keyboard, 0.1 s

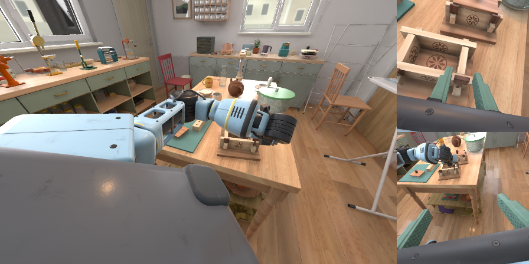R 288 134 -175, 6 40 92, 100 -3 -5, 110. L 254 365 466, 12 67 73, 99 0 -17, 34. Base. Head 69 37. Camera 489, 0 60 80, 100 0 0

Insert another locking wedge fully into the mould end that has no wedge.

L> a1 r4 w1 k3
